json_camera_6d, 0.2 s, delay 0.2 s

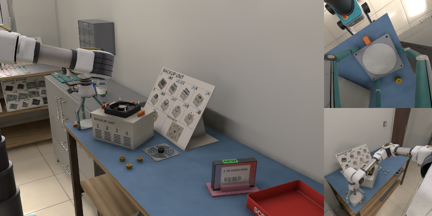R -367 74 1622, 0 93 36, 45 -32 83, 136, tips 0 -75 199, 61 36 200, -66 39 200. Base. Camera 1463, 1 -94 -35
{"arm": {"position": [-0.367, 0.074, 1.622], "rotation": [-0.892, -0.163, 0.421, 0.451, -0.317, 0.834], "gripper": 0.136, "thumb": [0.000, -0.075, 0.199], "index": [0.061, 0.036, 0.200], "middle": [-0.066, 0.039, 0.200]}, "base": [0.000, 0.000, 0.000]}

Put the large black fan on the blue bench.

{"arm": {"position": [-0.365, 0.030, 1.604], "rotation": [-0.898, -0.157, 0.410, 0.439, -0.315, 0.841], "gripper": 0.160, "thumb": [0.000, -0.085, 0.200], "index": [0.075, 0.043, 0.199], "middle": [-0.075, 0.043, 0.200]}, "base": [0.000, 0.000, 0.000]}
